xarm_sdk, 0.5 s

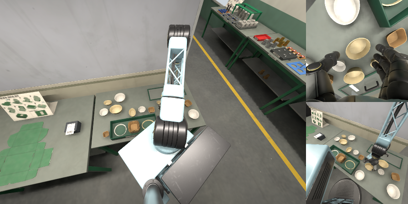R 330 -339 122, 1 1 -100, 93 36 2, 101, tips 0 -64 176, 30 61 178, 0 61 178, -30 61 178. Base. Camera -8 157 1184, 40 -35 -85, -66 -75 0
arm.set_servo_cartesian([329.6, -339.4, 122.0, 179.0, -0.4, 111.0])
arm.set_gripper_position(565)
arm.move_thumb(0.0, -63.6, 176.0)
arm.move_index(30.3, 61.4, 178.3)
arm.move_middle(0.0, 60.9, 178.0)
arm.move_ring(-30.3, 61.2, 178.1)
base.move(0.0, 0.0, 0.0)

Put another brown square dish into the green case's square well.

arm.set_servo_cartesian([294.5, -462.3, 122.7, 178.9, -0.2, 98.8])
arm.move_thumb(0.0, -63.3, 175.9)
arm.move_index(30.3, 61.0, 178.4)
arm.move_middle(0.0, 61.1, 178.3)
arm.move_ring(-30.3, 61.6, 178.1)
